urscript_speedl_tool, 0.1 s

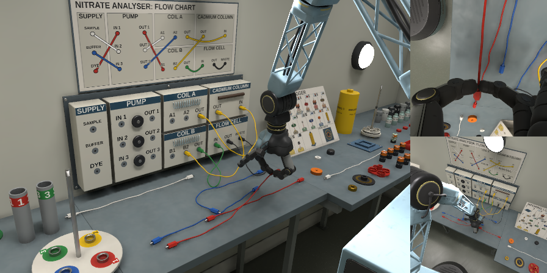R 251 539 1033, 8 98 16, -73 -5 69, 0, tips 0 -14 158, 30 117 164, 0 9 160, -30 116 164. Base. Camera 652, 1 37 93, 100 -3 0

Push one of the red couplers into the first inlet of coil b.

speedl(in_tool([0.066, 0.209, -0.040, -0.17, 0.08, -1.05]), a=5)
rq_move(255)
set_thumb([0.000, 0.000, 0.000])
set_index([0.000, 0.017, -0.019])
set_middle([0.000, 0.000, 0.000])
set_ring([0.000, 0.000, 0.000])
set_base([0.000, 0.000, 0.00])
